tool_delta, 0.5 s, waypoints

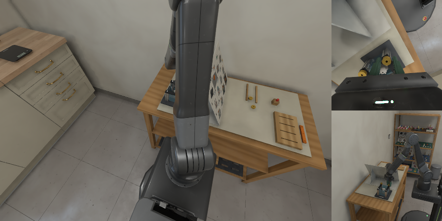R 95 605 534, 0 100 0, -76 0 -65, 33. Base. Camera 728, 0 82 57, 100 0 0

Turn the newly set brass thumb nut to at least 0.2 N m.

R500500500500500381499 B500500500
